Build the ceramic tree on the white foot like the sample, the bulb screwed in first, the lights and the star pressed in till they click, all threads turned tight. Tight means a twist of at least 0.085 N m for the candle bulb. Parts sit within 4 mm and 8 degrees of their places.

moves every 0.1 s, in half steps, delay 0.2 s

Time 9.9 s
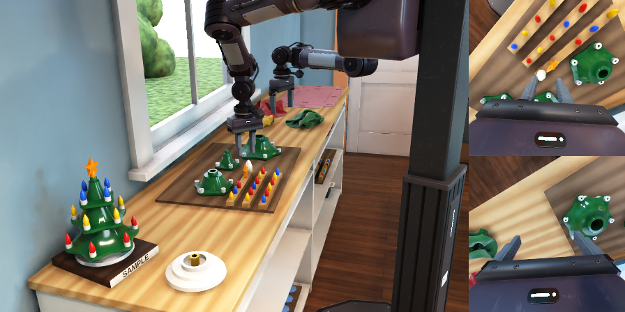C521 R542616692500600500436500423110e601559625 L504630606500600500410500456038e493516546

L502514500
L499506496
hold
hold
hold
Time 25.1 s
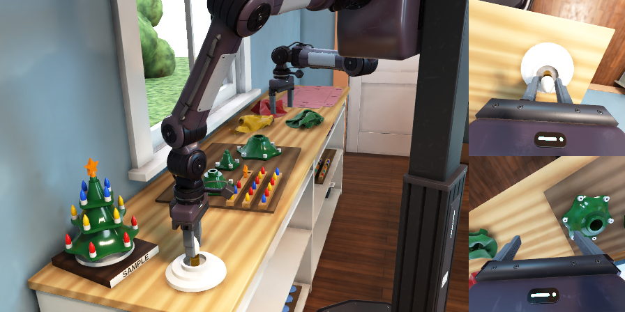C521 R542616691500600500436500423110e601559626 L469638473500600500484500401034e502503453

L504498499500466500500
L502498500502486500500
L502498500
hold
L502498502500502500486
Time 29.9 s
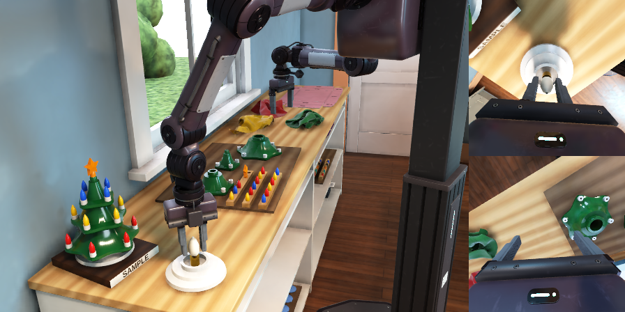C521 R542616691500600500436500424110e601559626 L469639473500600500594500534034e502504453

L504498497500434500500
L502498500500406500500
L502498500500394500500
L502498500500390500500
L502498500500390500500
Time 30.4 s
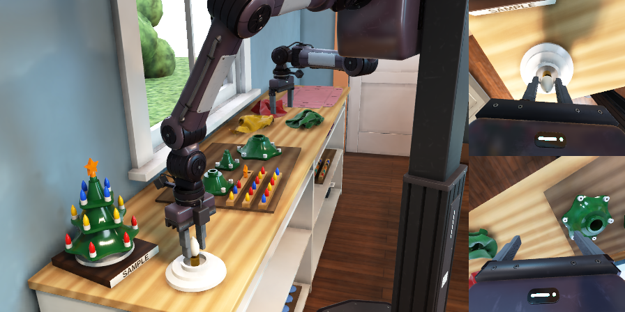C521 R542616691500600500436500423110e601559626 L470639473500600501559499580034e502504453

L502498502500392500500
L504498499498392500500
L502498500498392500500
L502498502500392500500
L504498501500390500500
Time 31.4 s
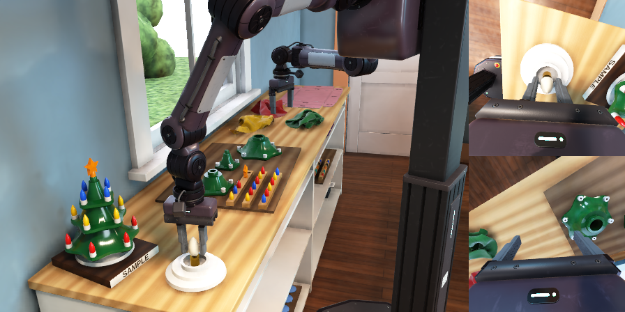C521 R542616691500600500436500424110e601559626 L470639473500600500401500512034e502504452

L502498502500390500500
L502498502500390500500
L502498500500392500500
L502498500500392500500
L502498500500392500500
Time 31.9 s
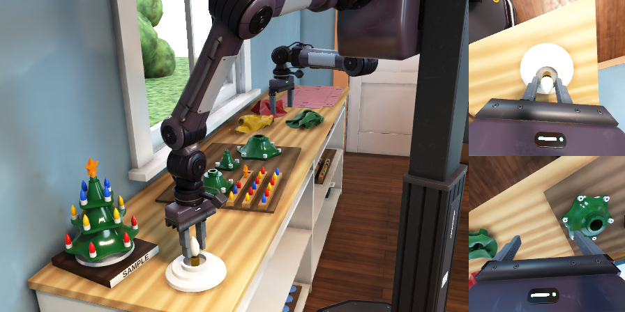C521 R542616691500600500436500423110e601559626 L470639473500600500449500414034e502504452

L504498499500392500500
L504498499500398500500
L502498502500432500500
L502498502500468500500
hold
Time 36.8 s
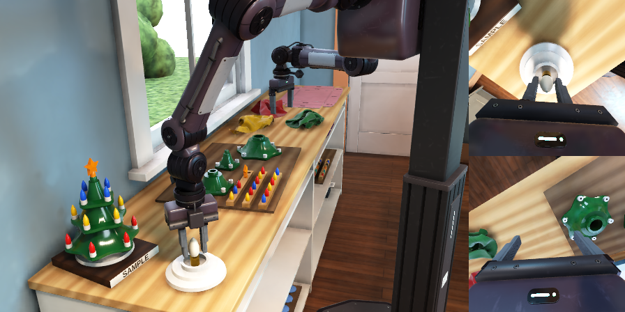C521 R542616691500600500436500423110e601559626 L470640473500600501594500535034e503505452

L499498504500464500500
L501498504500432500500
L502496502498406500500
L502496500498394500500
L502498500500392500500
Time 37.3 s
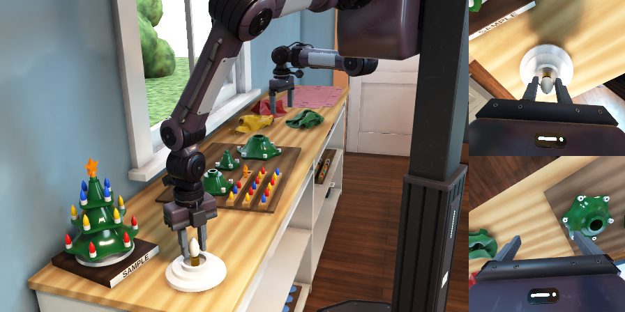C521 R542616691500600500436500424110e601559626 L469640473500600500573499568034e502505452

L502498500500392500500
L504498499500390500500
L502498500500390502500
L502498500500392500500
L502498500500392500500
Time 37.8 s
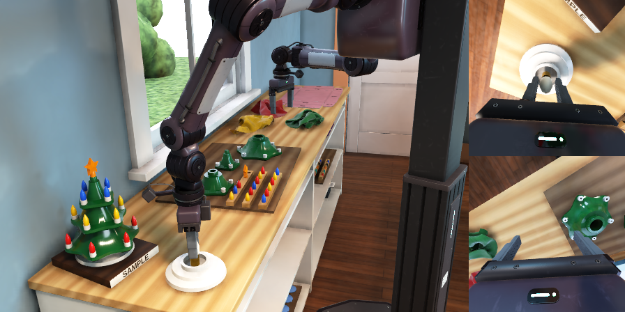C521 R542616691500600500436500424110e601559626 L469639473500600500478500597034e503505452

L502498502500392500500
L504498501500392500500
L502498500500392500500
L502498500500390500500
L504498499500390500500
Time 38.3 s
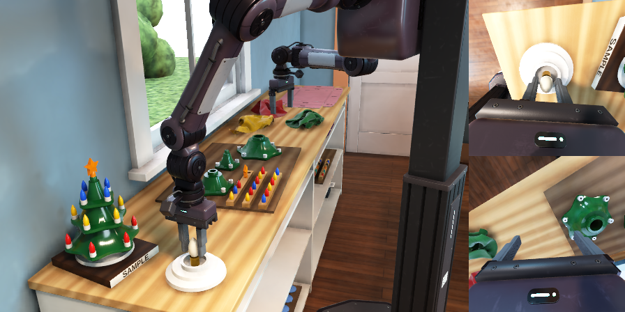C521 R542616691500600500436500423110e601559626 L469639473500600500408500540034e503505452

L502498502500392500500
L502498500500392500500
L504498499500392500500e493498505
L502498500500390500500
L500496502500382500500
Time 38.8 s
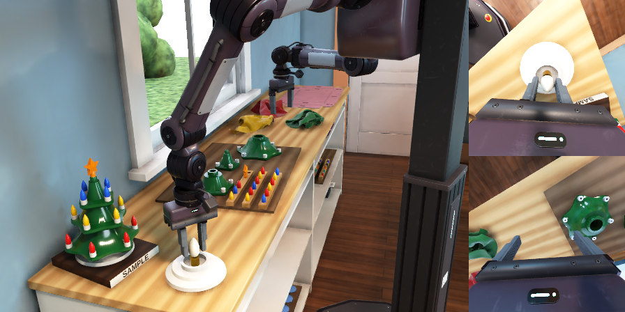C521 R542616691500600500436500424110e601559626 L469639473500600500420500441034e503505452

L504498499500388500500
L504498499500392500500
L502498500500398500500
L502498500500432500500
L502498500500468500500
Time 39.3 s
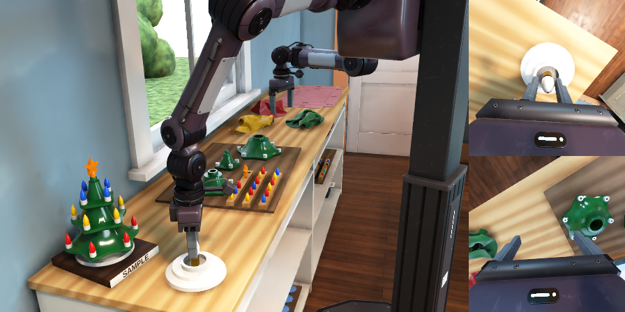C521 R542616691500600500436500424110e601559626 L469639473500600500511500401034e502505452

L502498500
hold
hold
L502498502500500500485
hold
hold
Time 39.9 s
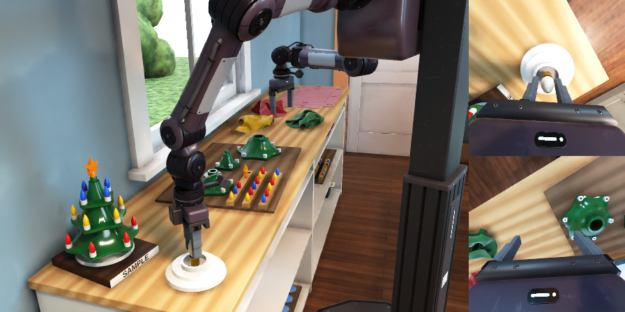C521 R542616691500600500436500423110e601559626 L469639473500600500543500410034e502505452

hold
L501498504502500502500
hold
L500498502500500502495
hold
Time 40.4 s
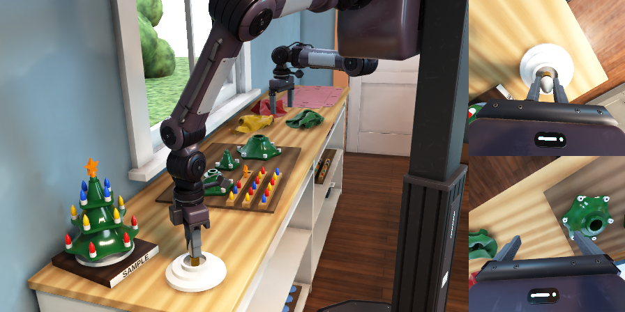C521 R542616691500600500436500423110e601559626 L469639473500600500543500410024e502505452

hold
L501498504502510500500
L501498504502528500500
L501498504500562502500
L501498504500592502500
L501498504502606500500
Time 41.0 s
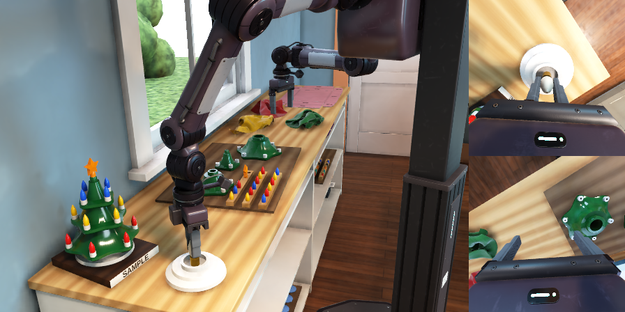C521 R542616691500600500436500423110e601559626 L469639473500600500534500406024e502505452

L501498504502610500500
L501498504500610502500
L501498504500610502500
L501498504502612500500
L501498504502612500500
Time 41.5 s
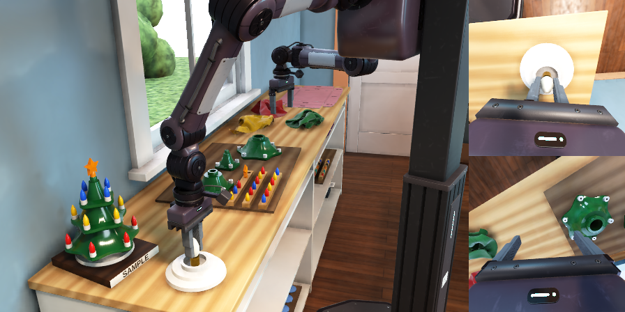C521 R542616691500600500436500423110e601559626 L469640473500600500442500418024e502505452

L501498504502610502500
L501498504502610502500
L501498504500610500500
L501498504500610500500
L501498504502610502500
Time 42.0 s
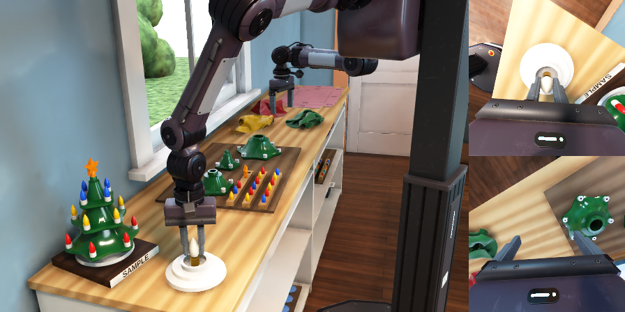C521 R542616691500600500436500423110e601559626 L469640473500600500402500520024e502505453

L501498504502610500500
L501498504500610500500
L501498504502610502500
L500498502502612502500
L501498504500610502500
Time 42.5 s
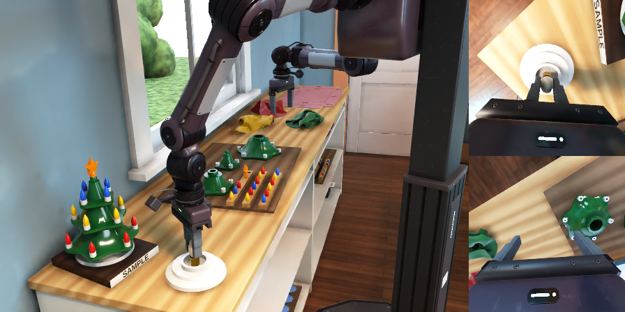C521 R542616691500600500436500423110e601559626 L469640473500600500458501591024e502505453

L501500504500602500500
L501502504502594500500
L501502504502586502500
L501502504502582500500
L500502502500576500500
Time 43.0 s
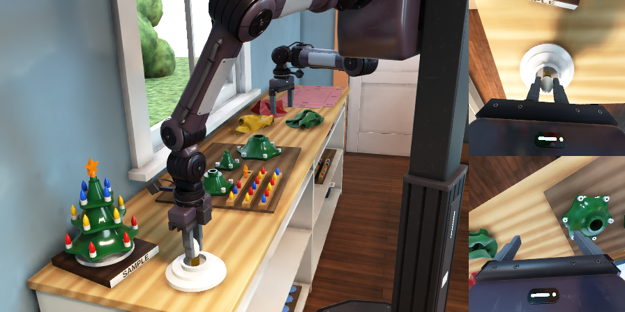C521 R542616691500600500436500423110e601559626 L469640473500600500552500585024e502505453

L502502502500566502500
L504502499500542500500
L504502499500516500500
hold
hold
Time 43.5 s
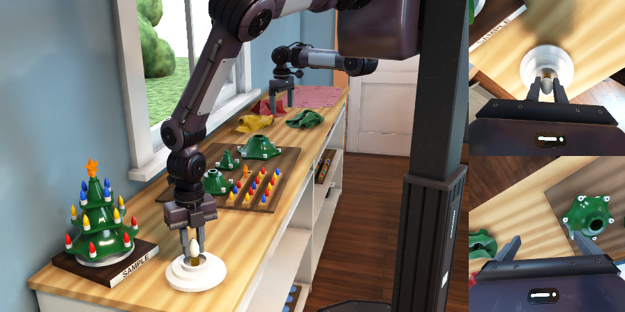C521 R542616691500600500436500424110e601559626 L469640474500600500591500540024e502506453

L502498500500500500500
hold
hold
hold
L502498500500500500510
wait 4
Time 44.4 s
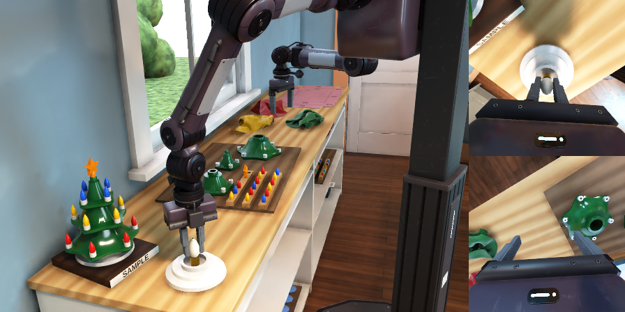C521 R542616691500600500436500423110e601559626 L469640474500600500592500540024e502506453

hold
hold
hold
L504484499500502500500
L504468497
L504456499
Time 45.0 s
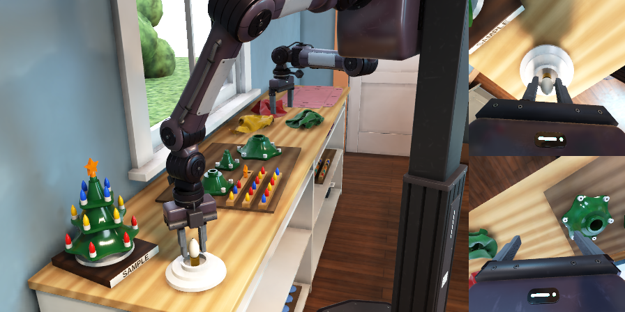C521 R542616691500600500436500424110e601559626 L469640474500600500592500539034e502506453

L504454501500498500490
L503460504500488500500
L501472510500476500500
L503484518500468500500
L500492524500464500500
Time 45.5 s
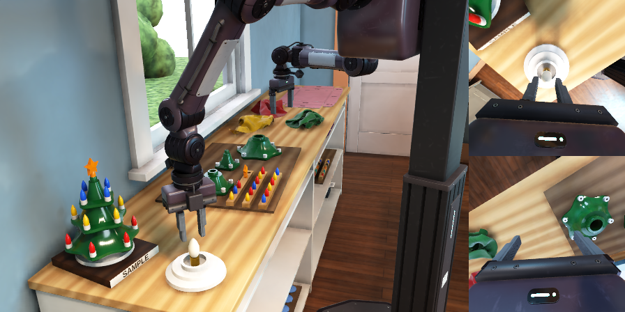C521 R542616691500600500436500424110e601559626 L469629474500600500589500545034e504497450

L500498528500462500500
L500502528500462502500
L502504526500464500500
L502504526500464500500
L500504526500464500500
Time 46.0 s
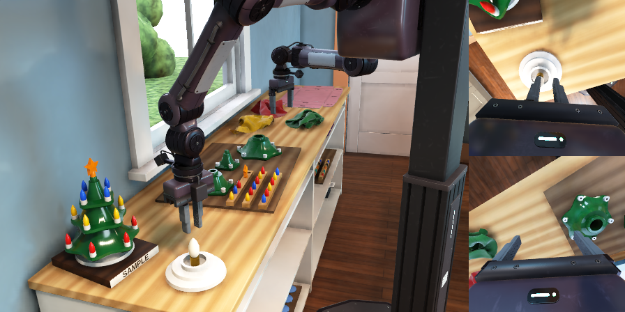C521 R542616691500600500436500424110e601559626 L469628481500600500569500573024e504498450

L502506528500464500500
L502508526498462500500
L500508526500462502500
L500506526500464502500
L502508526500464500500
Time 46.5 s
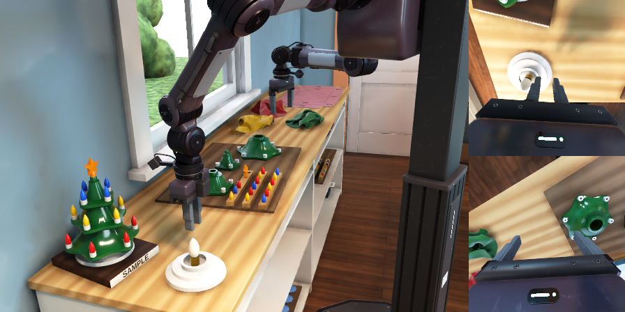C521 R542616691500600500436500424110e601559626 L468631489500600500538500592024e502503452

L502510526500464500500
L502510524500462500500
L499512522500462500500
L501514522500464500500
L502512516500472500500
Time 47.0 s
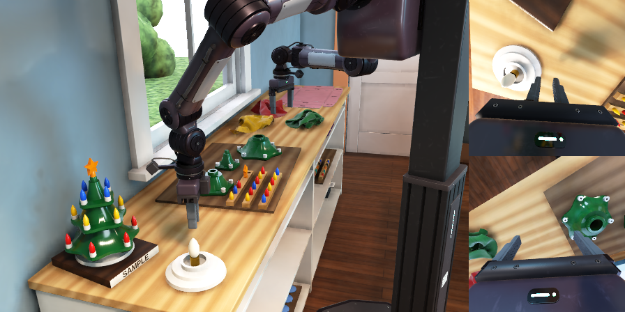C521 R542616691500600500436500424110e601559626 L468634496500600500500500600024e500509456

L503510508500480500500
L502504502
L502500502500498502500
hold
L504498499500500500500
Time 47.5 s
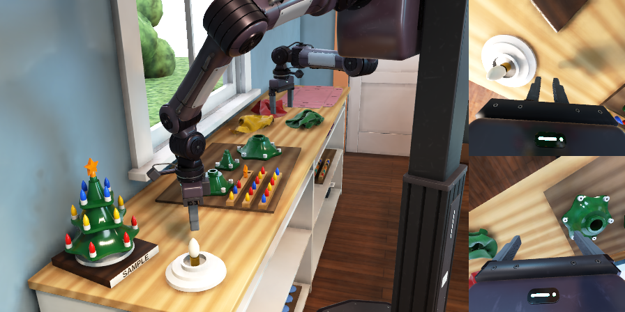C521 R542616691500600500436500424110e601559626 L468637498500600500484500599024e499512457

hold
B502495500
B505485500
B509475500
B513466500
B516457500
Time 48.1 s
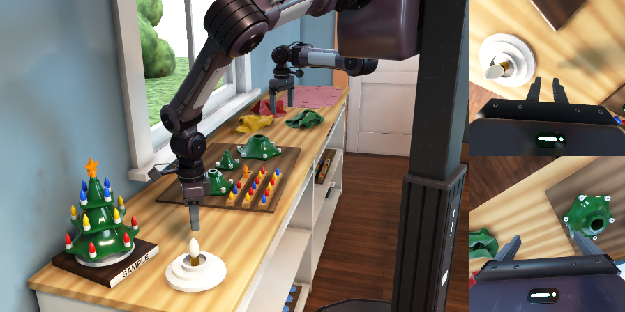C521 R543615693500600501436501423110e602559628 L468637500500600501483499599024e500512460

B518450500
B520445500
B522442500
B522440500
B522439500
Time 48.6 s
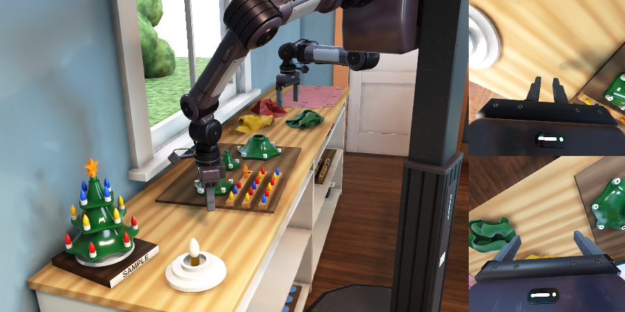C521 R552616719500600500436500424110e611559653 L478637526500600500484500599024e509512485

B521441500
B520444500
B519449500
B517456500
B513464500
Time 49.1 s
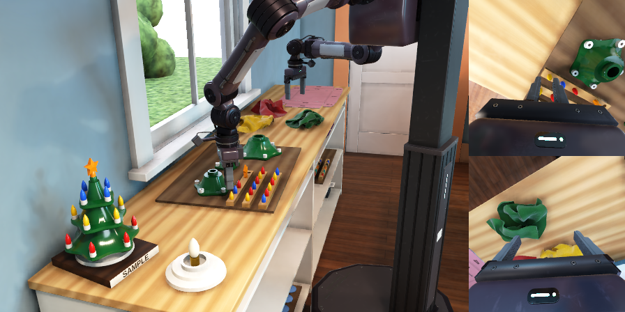C521 R564616752500600500436500424110e623559686 L490636559500600500484500599024e521512518

B510472500
B507482500
B503492500
hold
hold
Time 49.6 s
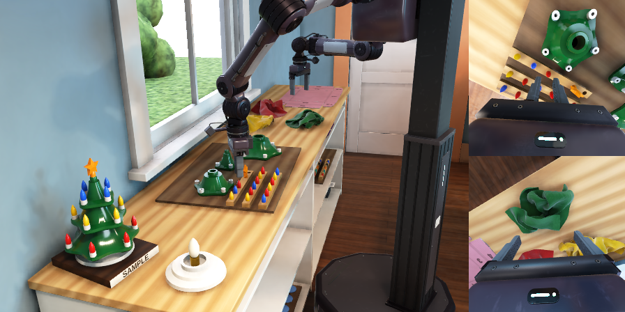C521 R571616771500600500436500423110e630559705 L497636578500600500483500599024e528512536

hold
hold
hold
hold
hold
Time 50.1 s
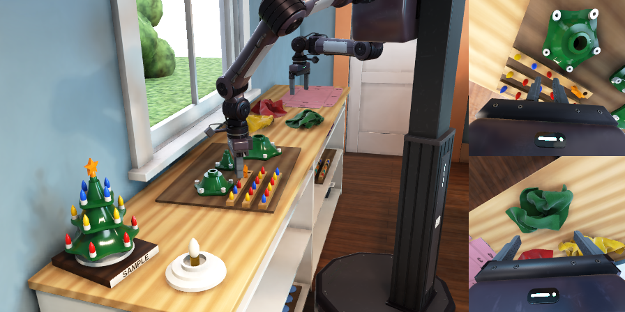C521 R571616770500600500436500423110e630559705 L497637577500600500483500599024e528512537

hold
hold
L502498500
hold
hold
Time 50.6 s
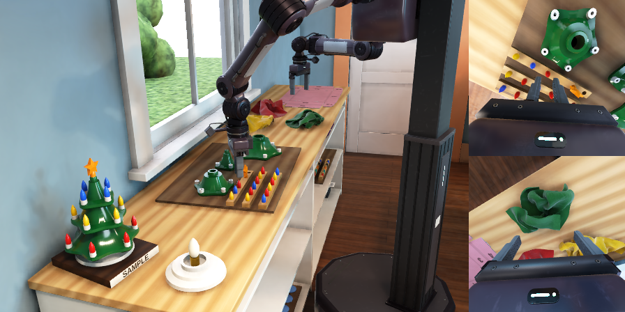C521 R571616771500600500436500423110e630559705 L497637578500600500484500599024e528512537

hold
L501506504
L501512506500498500500
L501512504
L502510500
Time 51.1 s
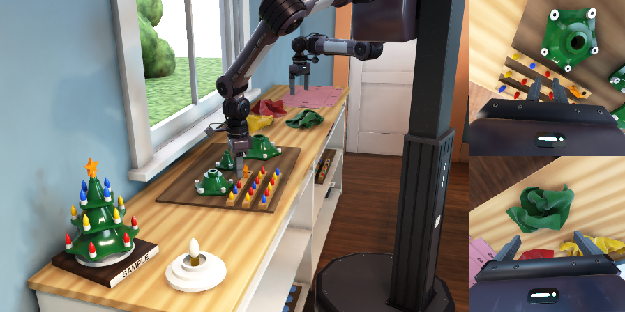C521 R571616771500600500436500423110e630559705 L497638579500600500483500599024e528514538

L504506499
hold
L502498500
hold
hold
L502504500
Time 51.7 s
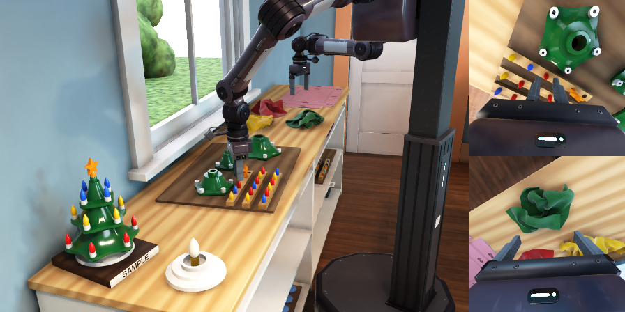C521 R571616771500600500436500423110e630559705 L496640579500600500483500598024e528515538

L502512498
L504522497
L504528499500500500476
L502524500
L500516500
hold
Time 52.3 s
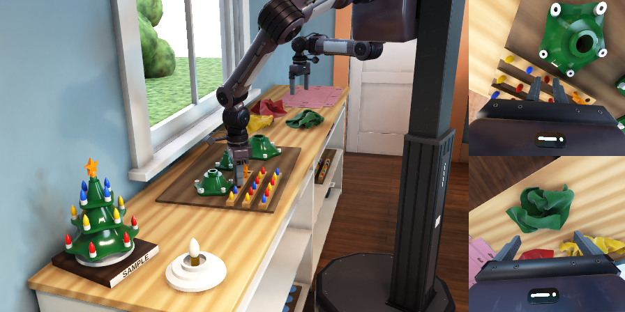C521 R571616771500600500436500423110e630559705 L496645578500600500483500598024e528518540

L502502500
hold
hold
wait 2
L504484499
L505466503
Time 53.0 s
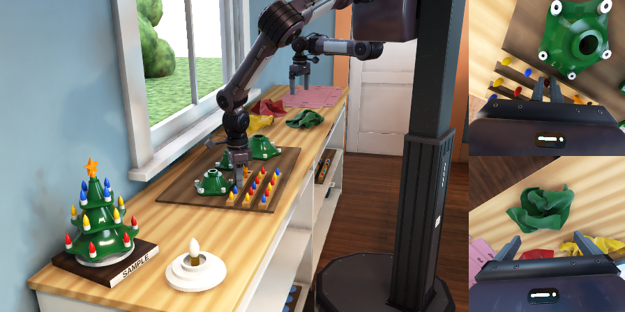C521 R571616771500600500436500423110e630559705 L496647578500600500483500598012e527520541

L509446519500496500500
L516436542500492500500
L526444567500492500500
L533458586500490500500
L537472596500490500500
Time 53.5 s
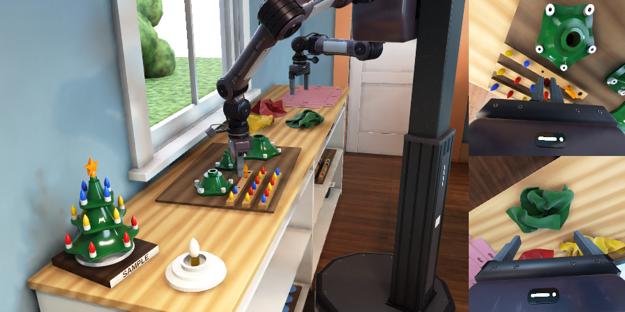C521 R571616771500600500436500423110e630559705 L498635585500600500479500598012e527514538

L537480596500490500500
L537486598500490500500
L539490597500490500500
L539494597500490500500
L537496598500490500500
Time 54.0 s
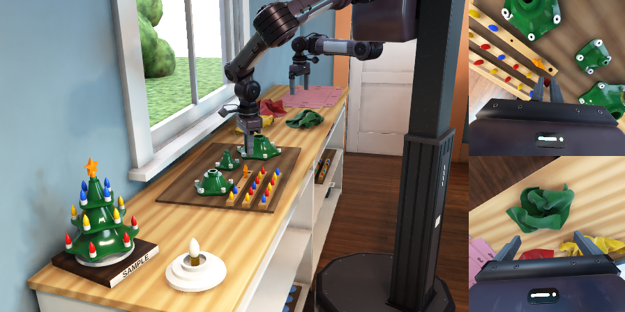C521 R571616771500600500436500423110e630559705 L507629609500600500470500596012e524522546

L537498600498490500500e487544585
L537498600500490500500
L537500598500490500500
L539502595500490500500
L539502597500490502500
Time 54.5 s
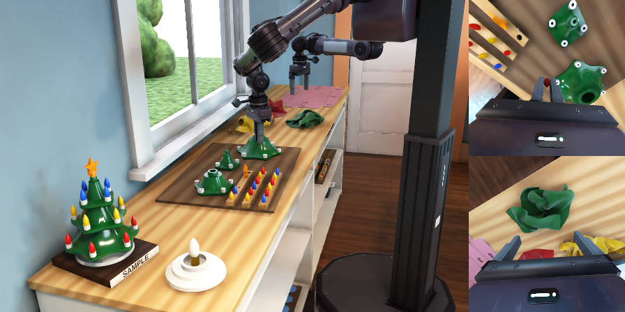C521 R571616771500600500436500423110e630559705 L517628637500600500461500592012e521534566

L537504598500490502500
L536506594500490500500
L534510588500490500500
L530514576500492500500
L525518561502494500500
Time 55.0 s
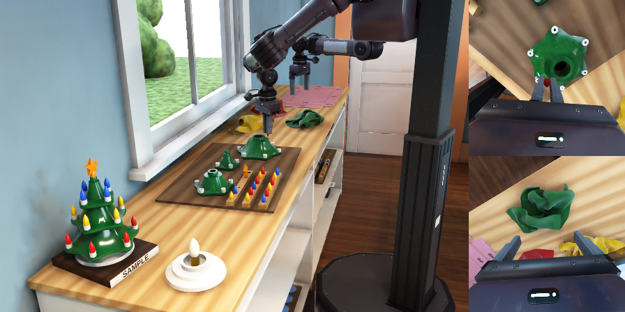C521 R571616771500600500436500423110e630559705 L527630666500600499451501587012e525543597

L516524540502494502500
L510528523
L505522509
L502514500
L499506496
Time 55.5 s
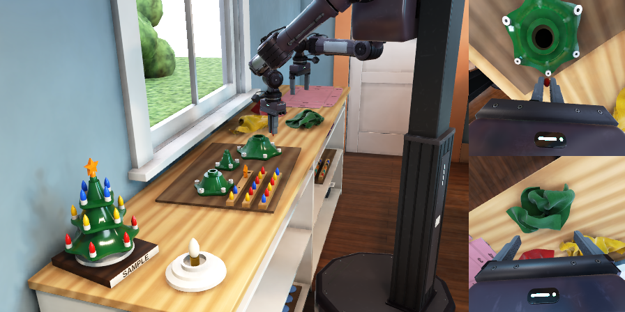C521 R571616771500600500436500423110e630559705 L532636679499600500447500585012e530545608

hold
hold
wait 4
L501500496
hold
hold
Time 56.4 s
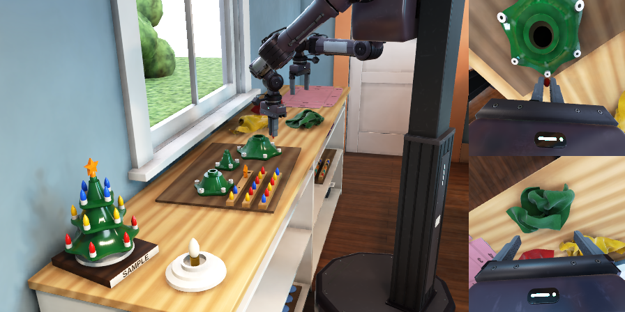C521 R571616771500600500436500423110e630559705 L532638679499600500447500585012e531546608

hold
L500498498
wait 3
L500502498
L496508499
L496512499
L497512496
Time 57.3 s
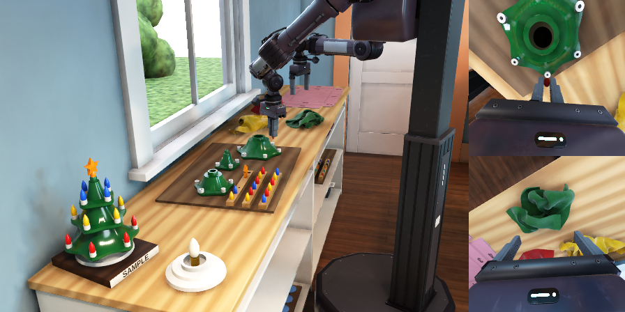C521 R571616771500600500436500423110e630559705 L532639679499600500447500585012e531546608

L499510496
L502510498
L502510498
L502508498
hold
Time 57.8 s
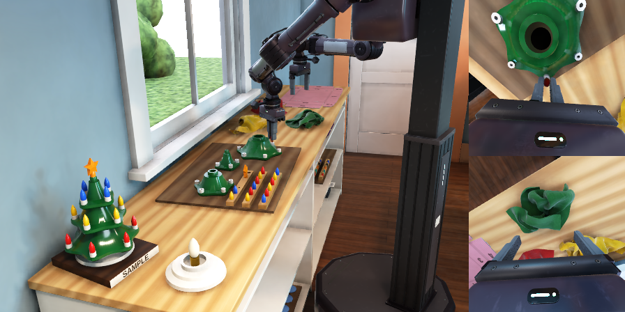C521 R571616771500600500436500423110e630559705 L531643679500600500447500585012e532546609

hold
L500502498
hold
L500502498
L502510498
L502520498
L502516498
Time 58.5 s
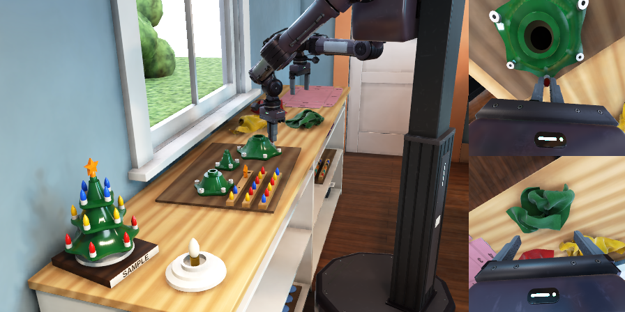C521 R571616771500600500436500423110e630559705 L531643679500600500447500585012e532547609

L502510498
hold
hold
L502504498
L502498498500500500512
L502496498
